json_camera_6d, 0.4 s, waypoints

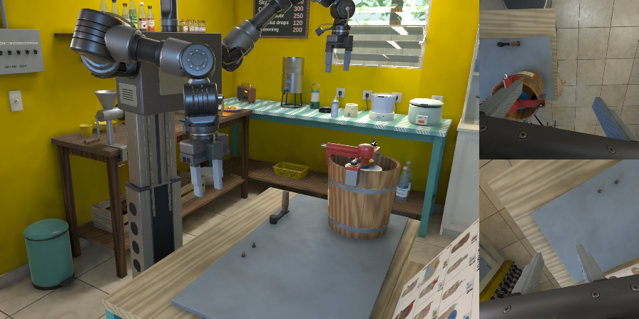R -73 66 932, 6 96 28, 71 -23 67, 51. L 368 -343 1489, -1 95 30, 72 -20 67, 110. Base. Camera 640, 1 -95 -30
{"right": {"position": [-0.073, 0.066, 0.932], "rotation": [-0.705, -0.158, 0.692, 0.707, -0.234, 0.667], "gripper": 0.051}, "left": {"position": [0.368, -0.343, 1.489], "rotation": [-0.696, -0.223, 0.683, 0.718, -0.200, 0.666], "gripper": 0.110}, "base": [0.000, 0.000, 0.000]}

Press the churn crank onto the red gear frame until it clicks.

{"right": {"position": [-0.016, 0.091, 1.068], "rotation": [-0.795, -0.027, 0.606, 0.586, -0.295, 0.755], "gripper": 0.050}, "left": {"position": [0.369, -0.343, 1.489], "rotation": [-0.696, -0.223, 0.683, 0.718, -0.199, 0.667], "gripper": 0.110}, "base": [0.000, 0.000, 0.000]}
